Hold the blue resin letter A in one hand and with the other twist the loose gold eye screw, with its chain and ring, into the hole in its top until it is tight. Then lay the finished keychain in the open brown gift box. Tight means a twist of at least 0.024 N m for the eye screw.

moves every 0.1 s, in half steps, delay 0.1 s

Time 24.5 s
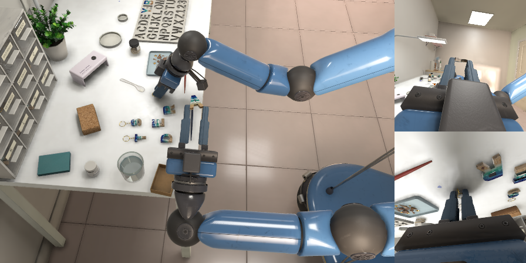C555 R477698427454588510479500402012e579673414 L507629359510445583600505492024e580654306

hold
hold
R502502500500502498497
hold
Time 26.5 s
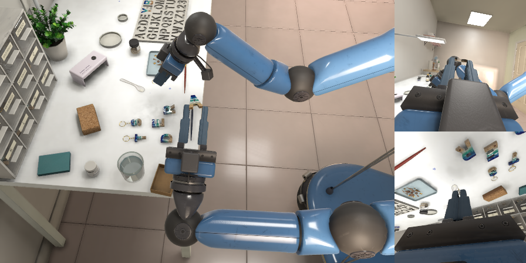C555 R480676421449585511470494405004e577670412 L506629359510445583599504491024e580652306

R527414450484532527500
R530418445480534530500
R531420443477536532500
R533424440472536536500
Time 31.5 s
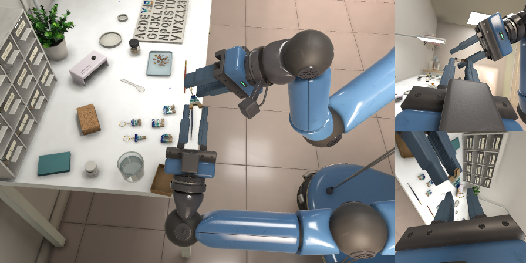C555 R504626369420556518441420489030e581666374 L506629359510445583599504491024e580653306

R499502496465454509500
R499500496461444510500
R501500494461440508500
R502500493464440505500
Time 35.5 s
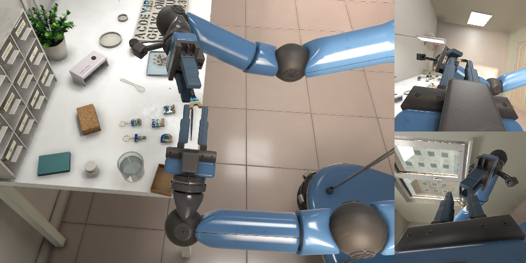C555 R504627365520498402475597493030e568654415 L506629359510445583599504491024e580653306

hold
R502502500
hold
hold
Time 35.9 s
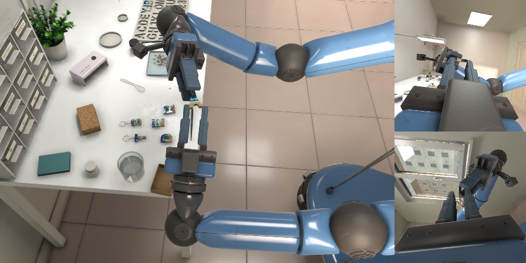C555 R504627365520498402475597493014e568654415 L506629359510445583599504491024e580653306

hold
hold
hold
R502500500501500496500
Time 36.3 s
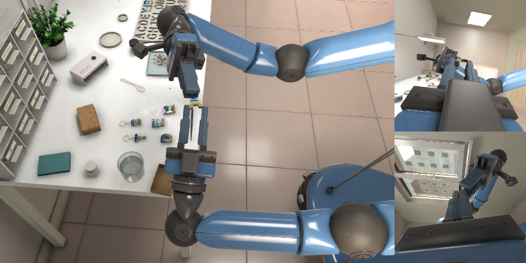C555 R504627365520498402475597493002e568655415 L506629359510445583599504491024e580653306

R502500500509500461500
R500500500517498420500
R500500500522496398500
R500500498523498393500
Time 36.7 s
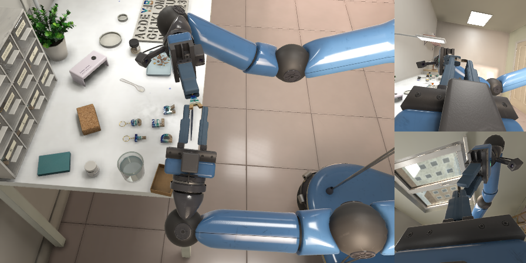C555 R504627365520498402516599501002e568655415 L506629359510445583599504491024e580652306

R501500498523498393500
R502500500521498394500
R500500500523498393500
R500500500523498393500
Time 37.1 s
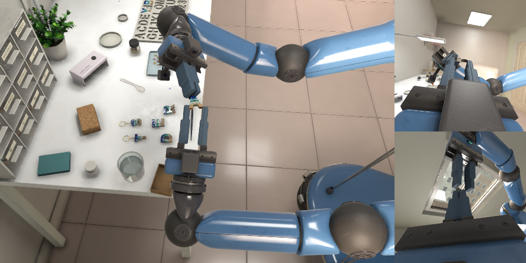C555 R504627365520498402582555515002e568655415 L506629359510445583599504491024e580652305

R500500500524498395500
R502500500524498395500
R502500500521498394500
R500500500521498394500
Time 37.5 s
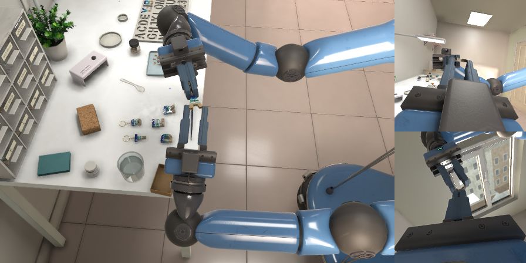C555 R504627365520498402595476520002e568654415 L506629359510445583599504491024e580653306

R500500500523498393500
R500500500523498393500
R502500500521498394500
R502500500521498394500
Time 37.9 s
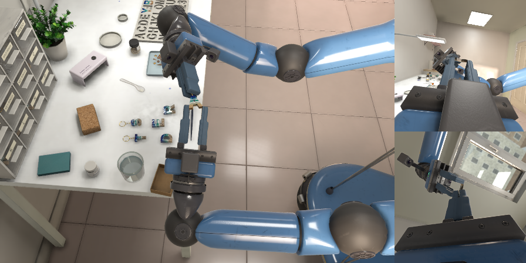C555 R504627365520498402547412511002e568655415 L506629359510445583599504491024e580653306

R500500500521496394500
R500500500521496394500
R500500500523498393500
R502500500524498395500
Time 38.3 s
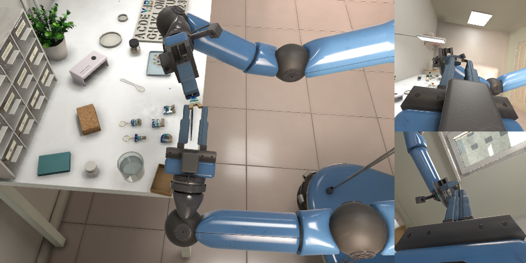C555 R504627365520498402469405496002e568654415 L506629359510445583599504491024e580653306

R502500500524498395500
R500500500521498394500
R500500500521498394500
R500500500523498393500
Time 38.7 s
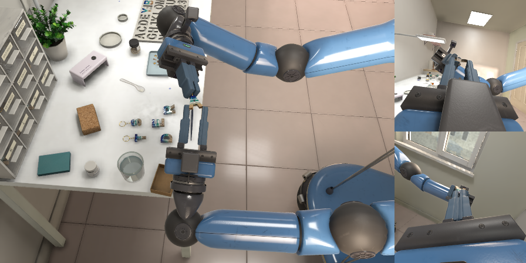C555 R504627365520498402407468481002e568654415 L506629359510445583599504491024e580653305

R502500500523498393500
R502498500523498393500
R500500500522498396500
R500500500521498400500
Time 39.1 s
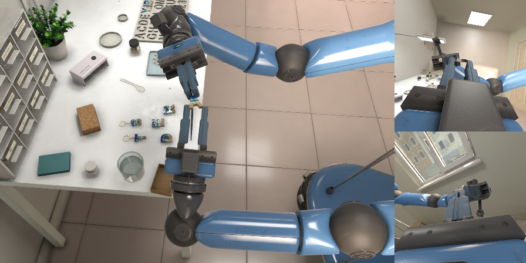C555 R504627365520498402410538480002e568654415 L506629359510445583599504491024e580653305

R500500500514500433500
hold
R500500500501500496500
hold
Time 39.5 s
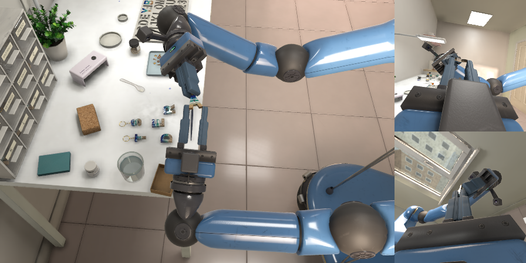C555 R504627365520498402432572485002e568654415 L506629359510445583599504491024e580653306

hold
R502500500500500502527
hold
R500500500500500500500
hold
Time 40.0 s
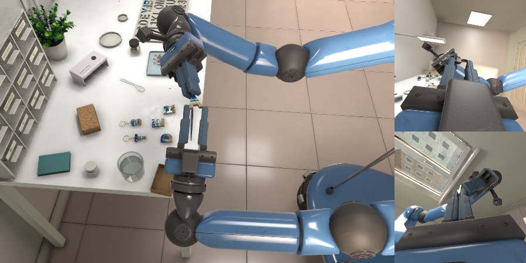C555 R504628365520498402432572485012e568655415 L506629359510445583599504491024e580653305

hold
hold
R502498500499500506500
R502498500492500543500
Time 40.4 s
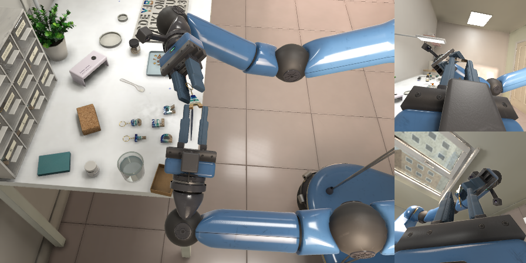C555 R504628365520498402432571484029e568654415 L506629359510445583599504491024e580652306

R500498500482502587500
R500498500477502609500
R502500500475502615500
R502500500475502615500
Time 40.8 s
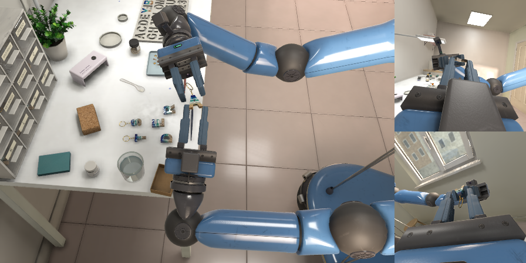C555 R504627364520498402402501480029e568654415 L506629359510445583599504491024e580653306

R500500500477502615500
R500498500477502615500
R500498500477502615500
R500498500477502615500
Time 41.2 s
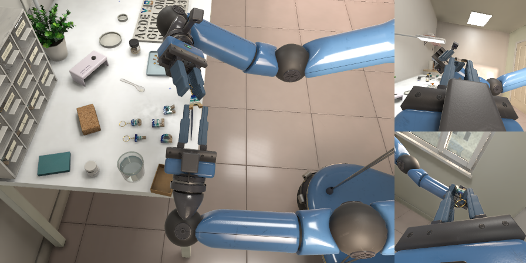C555 R504627364520498402437423488029e568654415 L506629359510445583599504491024e580653306

R502498500477502615500
R502500500475502615500
R500500500474502613500
R500500500476502613500
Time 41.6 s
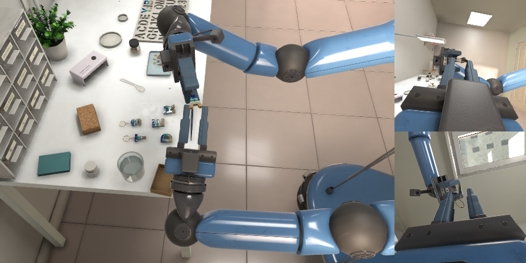C555 R504627364520498402508400504029e568655415 L506629359510445583599504491024e580653306

R502498500477502615500
R502498500477502615500
R500498500477502615500
R500500500477502615500
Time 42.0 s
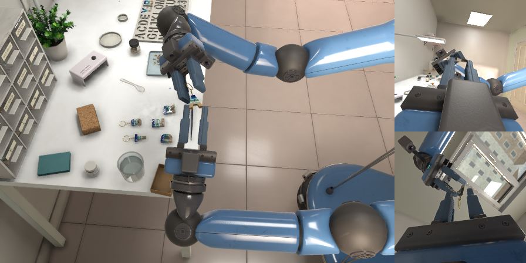C555 R504627364520498402580443518029e568655415 L506629359510445583599504491024e580653306

R500500500477502615500
R500500500476502613500
R502498500476502613500
R502498500475504615500
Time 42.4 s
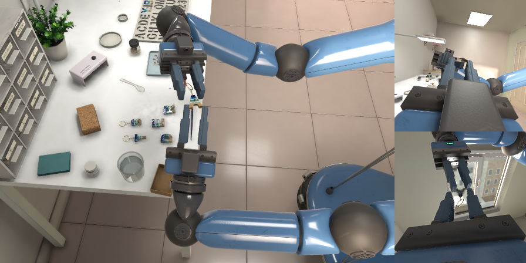C555 R504627364521498402594528519029e568654415 L506629359510445583599504491024e580653306

R500500500475504615500
R500500500477502615500
R500500500477502615500
R502498500476502613500
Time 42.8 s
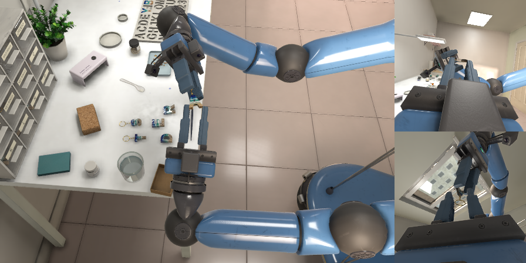C555 R504627364520498402538592506029e568655415 L506629359510445583599504491024e580653306

R502498500477502609500
R500500500485502572500
R500500500
R500500500499500504500
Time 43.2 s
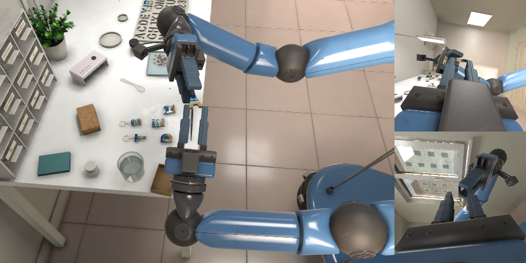C555 R504627364520498402475597493029e568655415 L506629359510445583599504491024e580653306

hold
hold
R502498500500500500471
hold
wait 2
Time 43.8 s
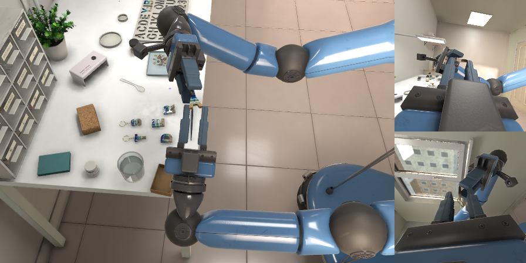C555 R505627364520498402474596493029e568655415 L506629359510445583599504491024e580653306

hold
hold
R500500500502500493500
R500500500508500459500
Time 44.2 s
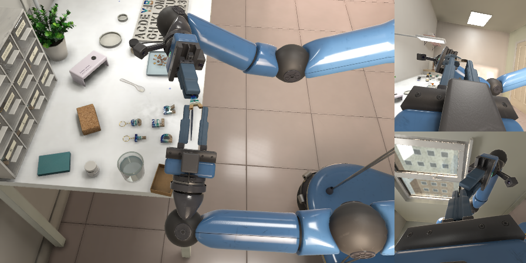C555 R504627364520498402475597493003e568655415 L506629359510445583599504491024e580653305

R500500500517498418500
R502500500522498398500
R501500498524498395500
R500500500521498394500
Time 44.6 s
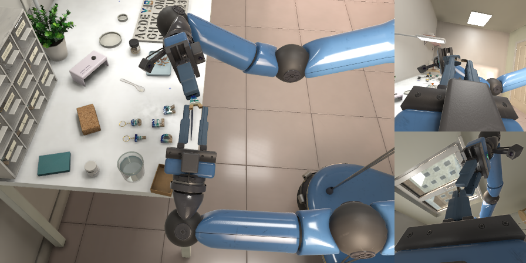C555 R505627364520498402544589508002e568655415 L506629359510445583599504491024e580652306

R500500500521498394500
R500500500523498393500
R500500500523498393500
R502500500524498395500
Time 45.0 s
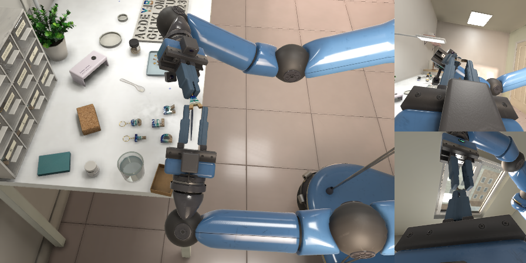C555 R504627364520498402591537518002e568655415 L506629359510445583599504491024e580652306

R502500500524498395500
R500500500523498393500
R500500500523498393500
R500500500523498393500
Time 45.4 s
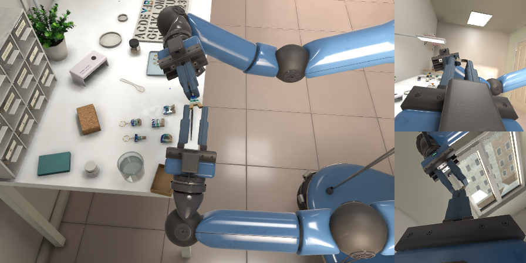C555 R504627364520498402588457519002e568655415 L506629359510445583599504491024e580653306

R502500500523498393500
R502500500521498394500
R502500500521498394500
R500500500521496394500
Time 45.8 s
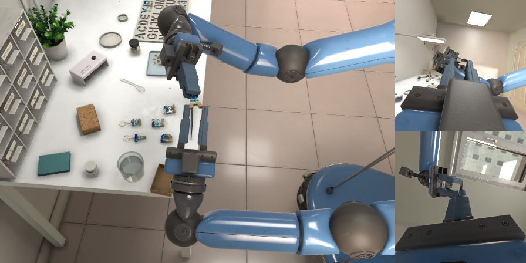C555 R504627364520498402528404508002e568655415 L506629359510445583599504491024e580653306

R500500500521496394500
R500500500523498393500
R502500500523498393500
R502498500521498394500
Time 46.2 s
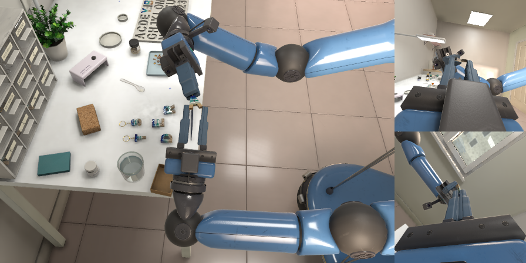C555 R504627364520498402450414491002e568654415 L506629359510445583599504491024e580653305

R500500500521498394500
R500500500523498393500
R500500500523498393500
R502498500522498396500
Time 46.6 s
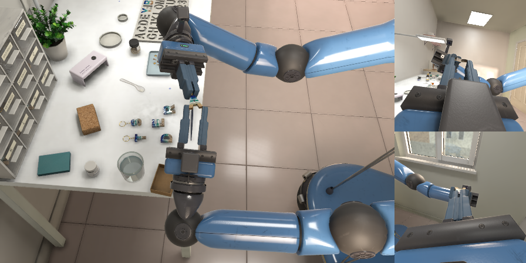C555 R504627364520498402404479481002e568655415 L506629359510445583599504491024e580653306

R502500500521498394500
R500500500523498393500
R500500500522498398500
R500500500515498435500
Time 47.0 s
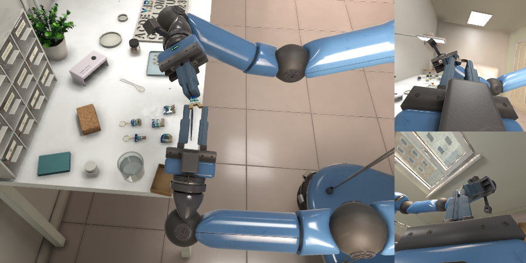C555 R504627364520498402420557482002e568655415 L506629359510445583599504491024e580653306

R500500500504500476500
hold
hold
R502500500500500500527
hold
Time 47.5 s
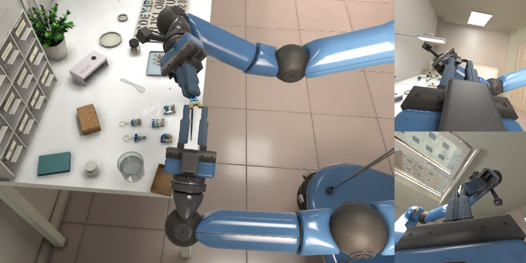C555 R504627364520498402433572485002e568655415 L506629359510445583599504491024e580653306

hold
hold
R500498500
hold
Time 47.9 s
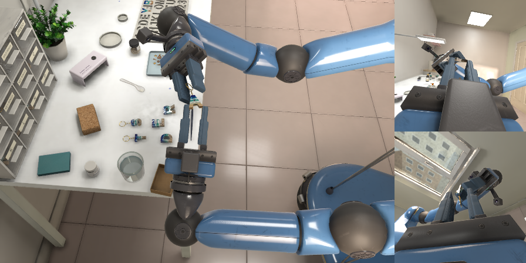C555 R504628364520498402433572485029e568655415 L506629359510445583599504491024e580652306

R500498500499500506500
R500498500492500543500
R502498500483502589500
R502500500478502611500
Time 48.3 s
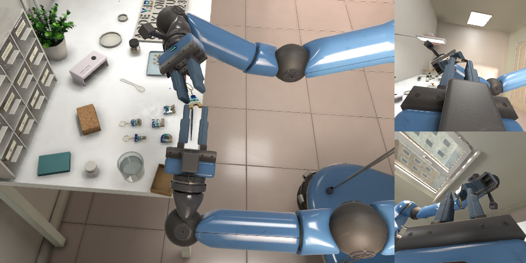C555 R504627364520498402413545481029e568655415 L506629359510445583599504491024e580653306

R500500500476502613500
R500498500474502613500
R500498500475502615500
R502500500477502615500
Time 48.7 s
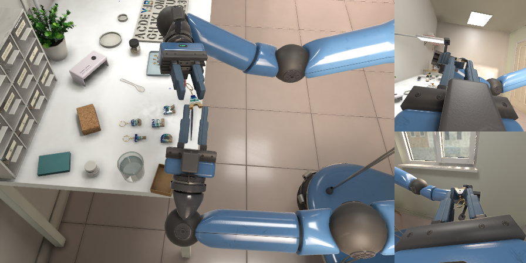C555 R504627364520498402410459482029e568655415 L506629359510445583599504491024e580653306

R502500500477502615500
R500500500477502615500
R500498500477502615500
R500498500477502615500
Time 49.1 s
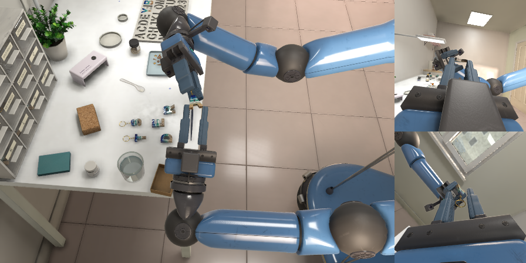C555 R504627364520498402464407494029e568655415 L506629359510445583599504491024e580653306

R502498500475502615500
R502500500475502615500
R500500500477502615500
R500498500476502613500
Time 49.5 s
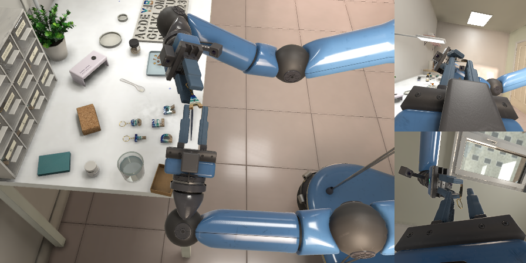C555 R505627364520498402548413512029e568655415 L506629359510445583599504491024e580653306

R500498500477502615500
R502500500477504615500
R502500500477502615500
R500500500477502615500
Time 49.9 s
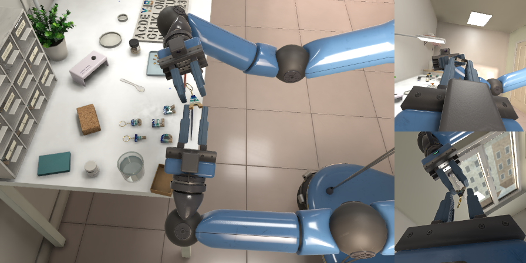C555 R505627364520498402597484520029e568655415 L506629359510445583599504491024e580653306

R500498500477502615500
R500498500475502615500
R500498500475502615500
R502500500477502615500
